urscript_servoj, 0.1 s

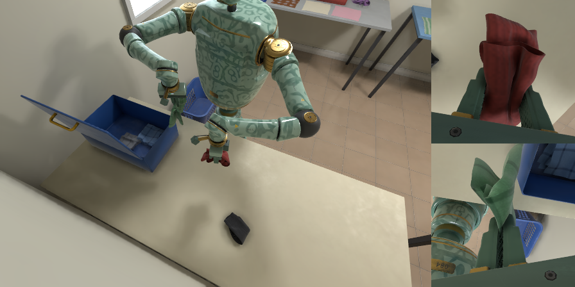R joints 95 14 -89 100 141 -123 88, 374 -29 312, -15 -14 -98, 67 -74 0, 3. L joints 77 56 -81 111 114 -107 32, 427 264 233, 0 0 -100, -84 -55 0, 33. Torso joints 409. Base. Camera 757 533 960, -43 -36 -83, -66 75 1
servoj([1.6506, 0.2371, -1.5582, 1.7418, 2.4646, -2.1457, 1.5273]) # right
rq_move(248) # right
servoj([1.3462, 0.9711, -1.4183, 1.9365, 1.9833, -1.8699, 0.5581]) # left
rq_move(177) # left
set_torso([0.409])
set_base([0.000, 0.000, 0.0000])

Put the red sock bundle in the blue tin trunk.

servoj([1.6503, 0.2400, -1.5577, 1.7440, 2.4640, -2.1451, 1.5274]) # right
rq_move(255) # right
servoj([1.3474, 0.9692, -1.4191, 1.9368, 1.9839, -1.8713, 0.5610]) # left
rq_move(178) # left
set_base([0.000, -0.002, -0.0020])
